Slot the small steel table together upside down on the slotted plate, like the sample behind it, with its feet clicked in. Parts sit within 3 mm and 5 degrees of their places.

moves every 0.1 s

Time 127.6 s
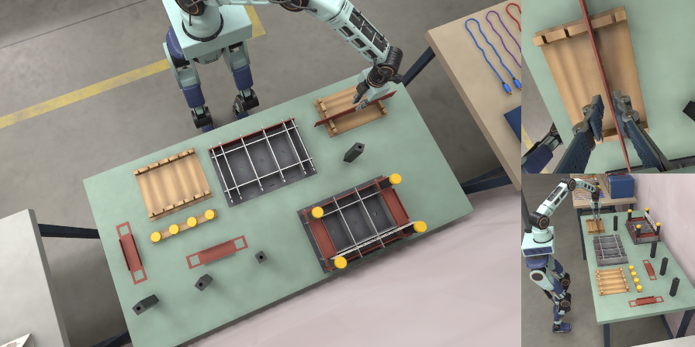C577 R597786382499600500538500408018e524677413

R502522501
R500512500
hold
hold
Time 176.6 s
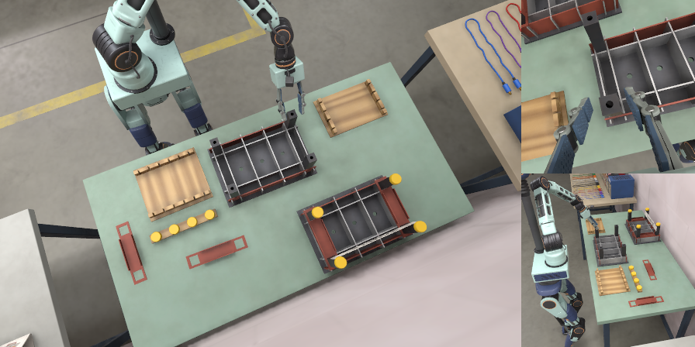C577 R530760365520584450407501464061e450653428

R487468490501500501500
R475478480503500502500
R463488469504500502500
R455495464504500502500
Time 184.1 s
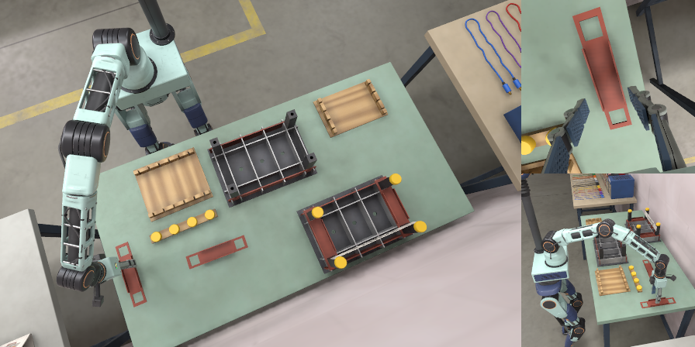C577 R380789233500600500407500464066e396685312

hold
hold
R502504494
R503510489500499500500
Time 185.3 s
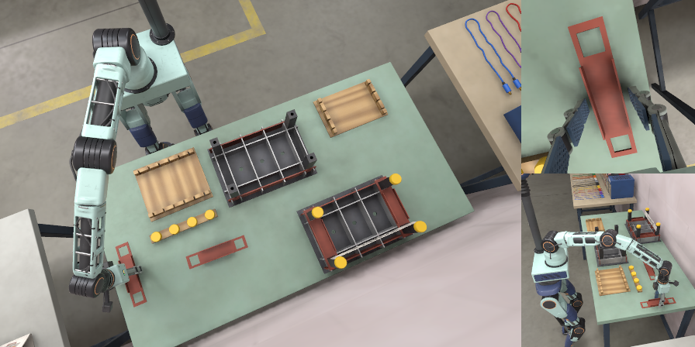C577 R382801227500600500407500462066e395700308

R500500500500499500460
R500500500500500500460
R500500500500501500460
R500500500500500500490
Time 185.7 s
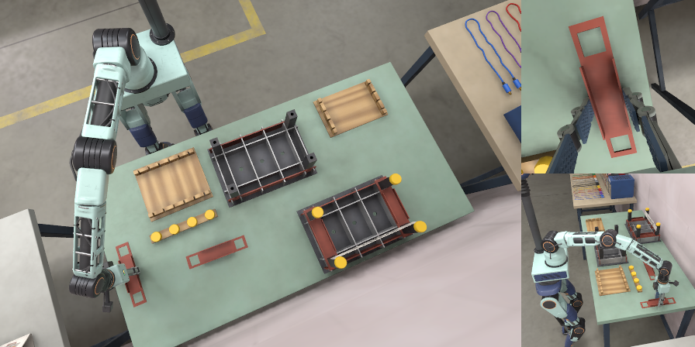C577 R382801227500600500407500462047e395700308

R500500500500500500490
R500500500500500500490
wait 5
R500491500
R501480501
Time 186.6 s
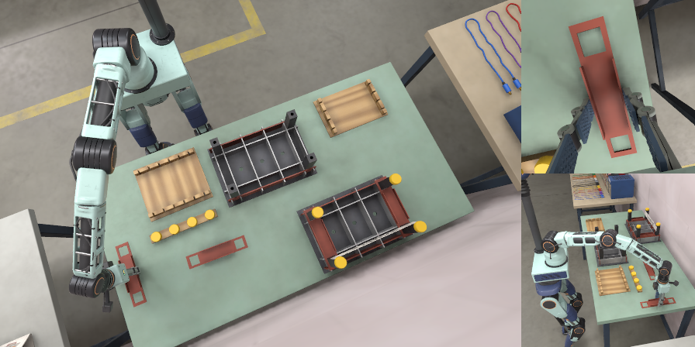C577 R382801227500600500407500462047e395699308

R508466508
R517458518e519452515
R526457527e525445522
R532460534e525447527
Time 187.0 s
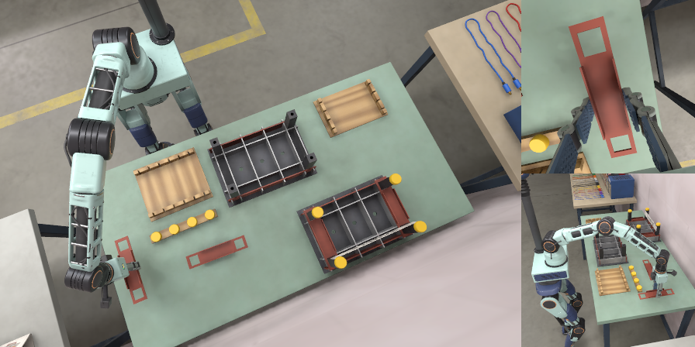C577 R389784233500600499407500462047e402680314

R535465539e524450531
R536468540e523456532
R537471541
R538474541
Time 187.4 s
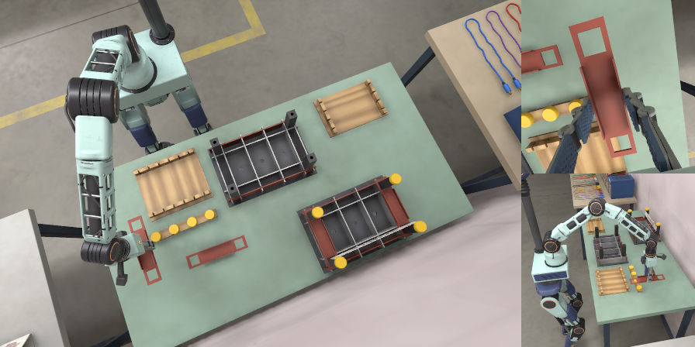C577 R405770250500600499407499462047e412659329

R539476541
R540477542
R540478543501501500500
R540480543
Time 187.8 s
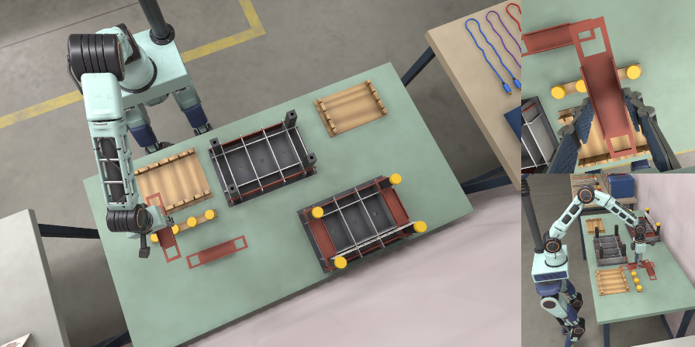C577 R422760268500600499407499463047e418646345

R540481543
R540483543
R540485544
R541486544
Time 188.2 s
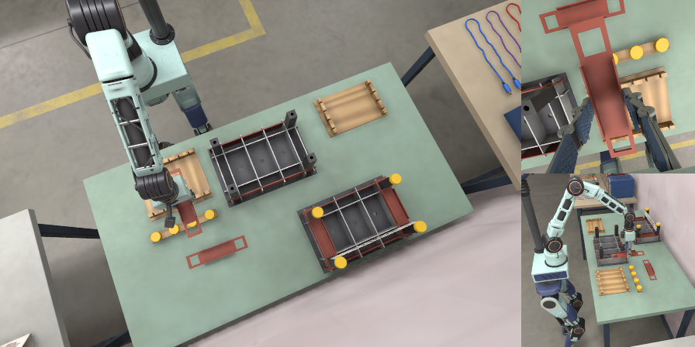C577 R440753287500600499407499463047e421637361

R542488544
R541491544
R541496544
R538502542
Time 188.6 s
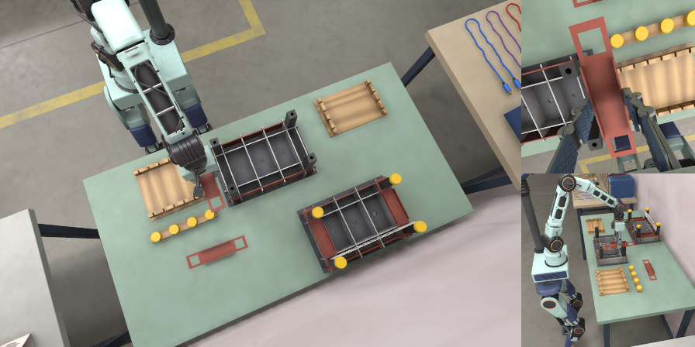C577 R459750307500600499407499463047e421633372

R531510533
R521517523
R511521512e514506499
R504519504
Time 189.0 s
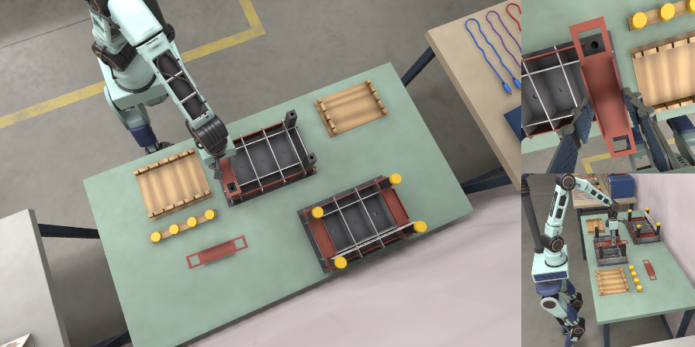C577 R469757317500600499407499463047e426635375

R500511500
hold
hold
hold
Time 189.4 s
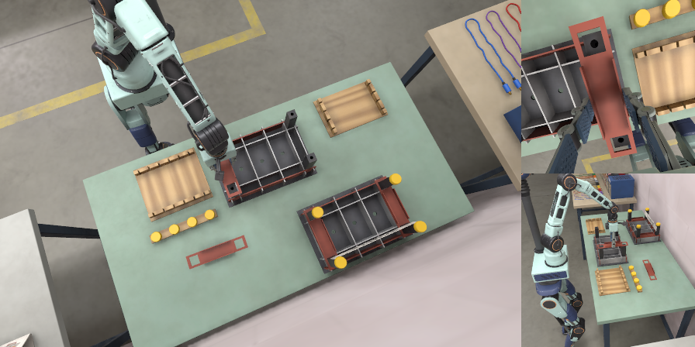C577 R469760317500600500407500463047e428635374

R499501501500501500500
R498503502
R498504501
R499505500
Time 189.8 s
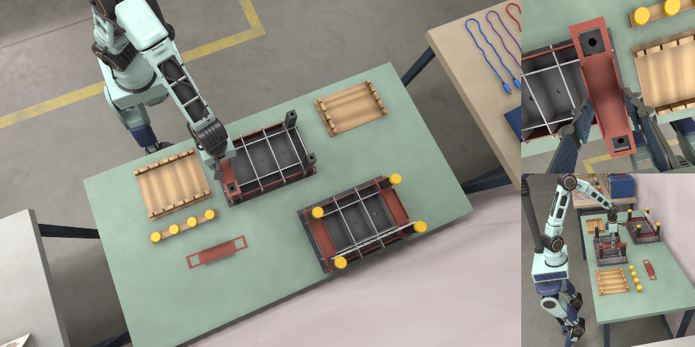C577 R469761318500600500407500464047e428636374

R500505500
R500505500
hold
R500500500
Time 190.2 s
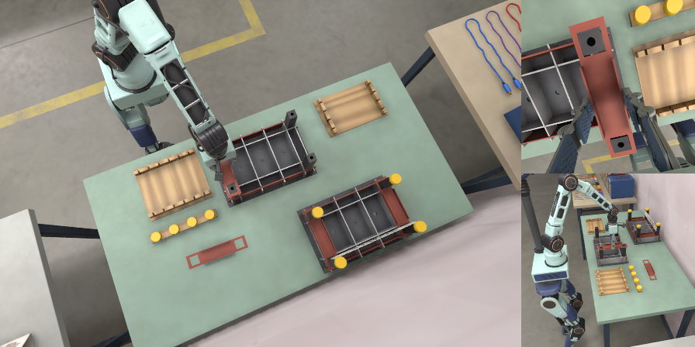C577 R469763318500600500407500464047e429636373

hold
hold
R500508500
R500517500
R500524500
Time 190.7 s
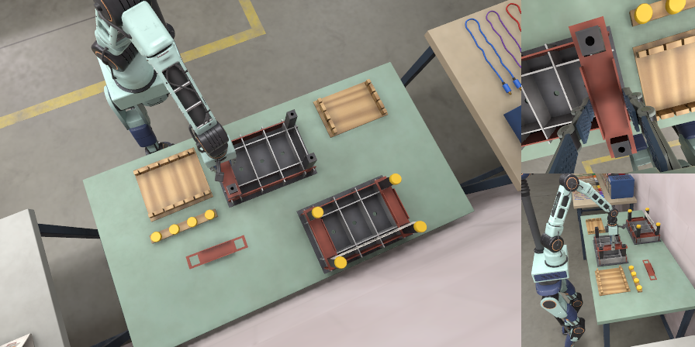C577 R469767318500600500407500464047e431638371

R500527500
R499527501
R500526501
R500523500
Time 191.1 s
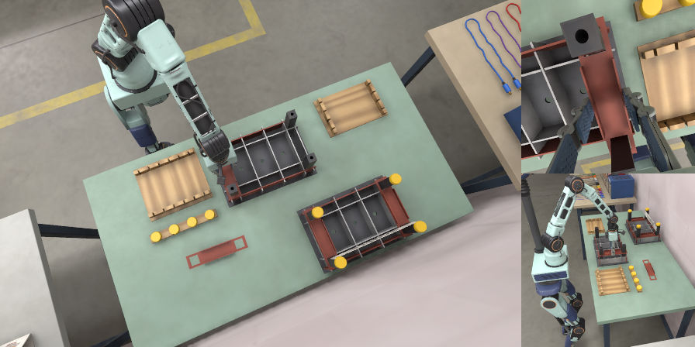C577 R469780318500600500407500464047e437643366

R500518500
R499512500
R500507500
R500505500
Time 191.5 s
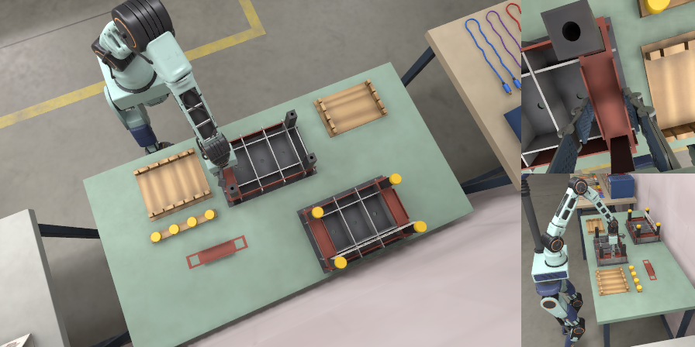C577 R469786318500600500407500464047e439646363

R500503500
hold
hold
R500500500500500500517
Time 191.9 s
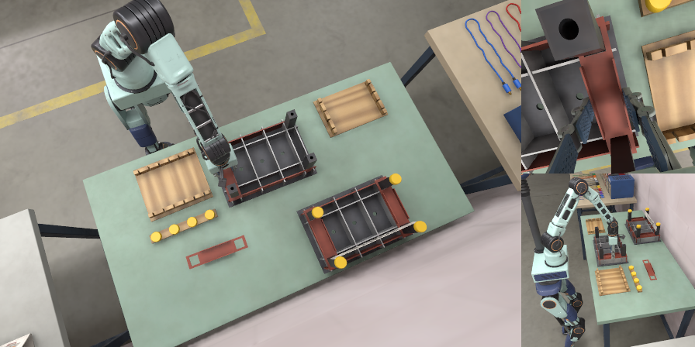C577 R469787318500600500407500464047e440646362

hold
hold
hold
R500498500
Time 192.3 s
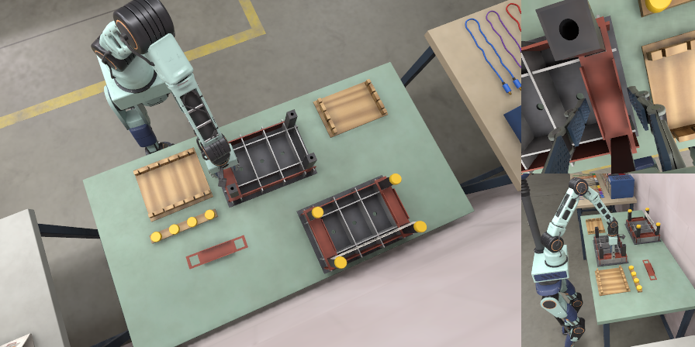C577 R469787318500600500407500464064e440646362

R500490500
R500480500
R500465497500502500500
R500453492500505500500
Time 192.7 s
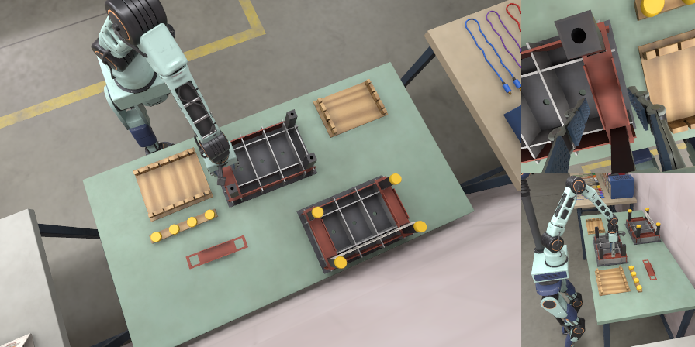C577 R469778317500600499406500465064e436642366

R499452481501512500500
R499458468501521500500
R500473455501529501500
R500488445501535501500
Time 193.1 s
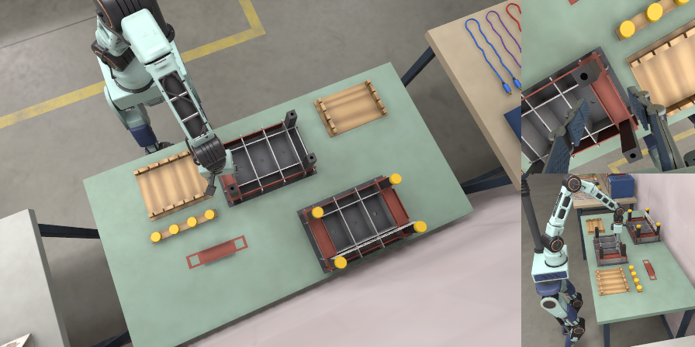C577 R468760304500600500400500494064e432640367

R500503439500538500500
R499513438500539500500e526534467
R499521441500537500500
R500527443499536500500
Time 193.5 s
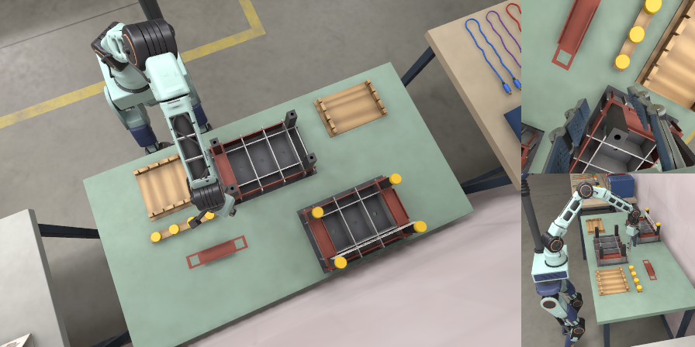C577 R468764278500600501413499550064e443655352

R499532445499535500500
R499536447498534500500
R499539452498530499500
R500537459499526499500
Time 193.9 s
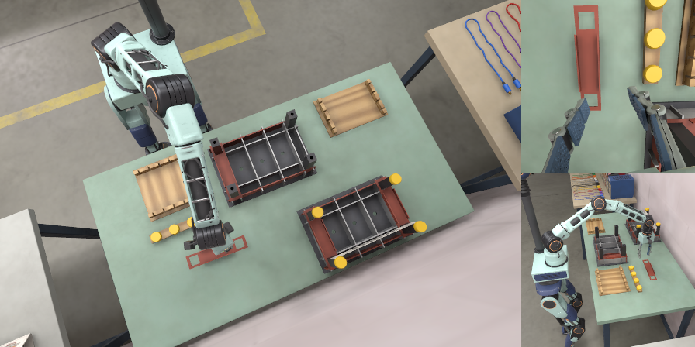C577 R467779256499600501448499585064e447677335

R499530470499519499500
R500522480498512499500
R500510491498506499500
R500503497
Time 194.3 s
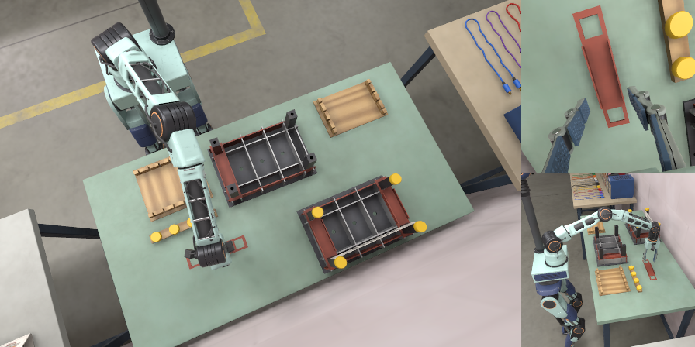C577 R467789247500600501466499594064e445691327

hold
hold
R494504498
R488510497
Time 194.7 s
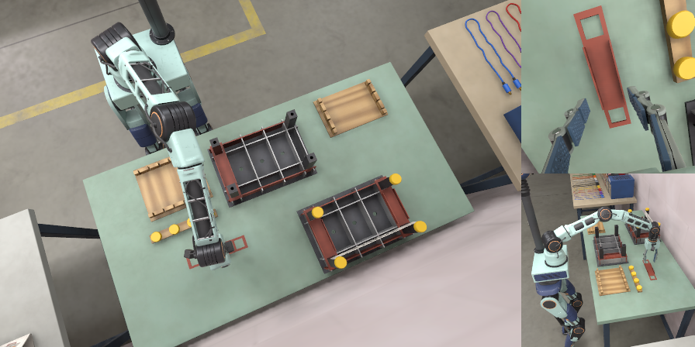C577 R466789246500600500466500594064e445691327

R484519496
R485524496500499500500
R491524497
R497518499
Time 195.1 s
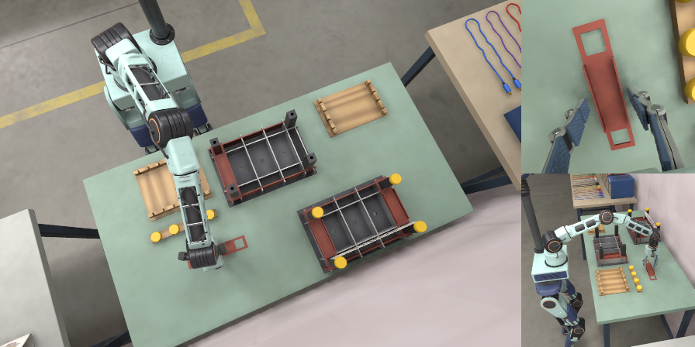C577 R460799244500600500466500594064e443695324

R500510500
hold
R500500500
R500500500500500500460
